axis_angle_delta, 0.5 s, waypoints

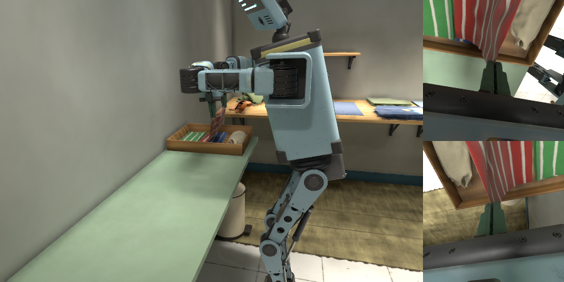R 375 -323 186, -8 0 -100, 100 -1 -8, 2. L 375 -90 188, -8 1 -100, -100 1 8, 2. Base. Camera -32 1307 548, 27 -91 -32, -96 -28 -3

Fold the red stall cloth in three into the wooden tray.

right position: -2.6 0.1 -4.0; rotation: -0.07 1.00 0.00 2.6; gripper: 0.2
left position: -2.7 0.0 -4.0; rotation: -0.05 1.00 -0.01 2.7; gripper: 0.2
base: 0.0 0.0 0.0
